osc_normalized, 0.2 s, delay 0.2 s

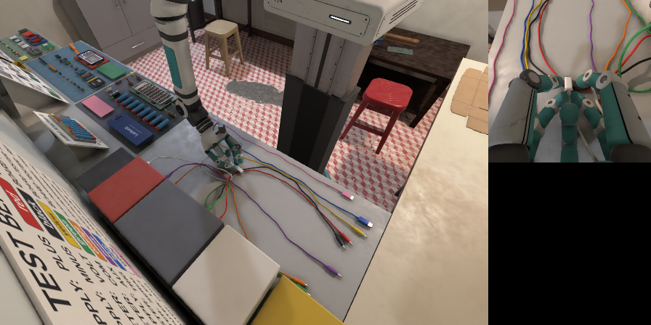R 427 14 24, -2 80 -60, 60 -46 -65, 23, tips 0 -29 147, 28 -9 147, 5 7 147, 12 -17 93, -9 -3 147. Base. Camera 717 393 669, -40 -44 -80, -72 70 -3

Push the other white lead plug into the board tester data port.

[0.004, -0.003, -0.015, 0.004, 0.004, 0.001, 0.73, 0.000, 0.000, 0.000, 0.000, 0.000, 0.000, 0.000, 0.000, 0.000, 0.000, 0.000, 0.000, 0.000, 0.000, 0.000, 0.000, 0.000, 0.000]
